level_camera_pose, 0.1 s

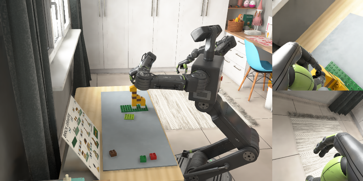R 417 821 2267, -1 100 -2, -80 0 60, 50, tips 15 14 124, 24 79 125, 6 79 126, -10 40 66, -21 39 60. L 3 705 1735, 3 100 8, 99 -2 -16, 3, tips 15 -34 123, 16 -60 125, 6 -45 63, -10 -43 56, -22 -42 51. Base. Camera 911, 1 40 92, 100 -1 0
R604705817499600498420500560050t500500500i500500500m500500500r500500500l500500500 L501676684503600508599498484003t500500500i500500500m500500500r500500500l500500500 B500500500

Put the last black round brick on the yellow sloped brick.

R604705817499600498420500560049 L501678684503600508599498483000t501489496i502511496l500500501
